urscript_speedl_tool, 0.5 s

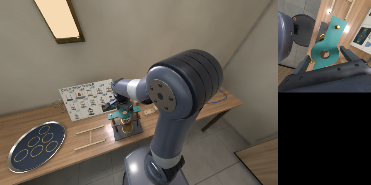R -93 538 343, -1 100 0, -82 0 57, 102. Base. Camera 803, 0 72 69, 100 0 0

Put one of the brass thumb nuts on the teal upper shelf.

speedl(in_tool([-0.039, -0.039, -0.099, 0.00, 0.00, -0.12]), a=5)
rq_move(44)
set_base([0.000, 0.000, 0.000])
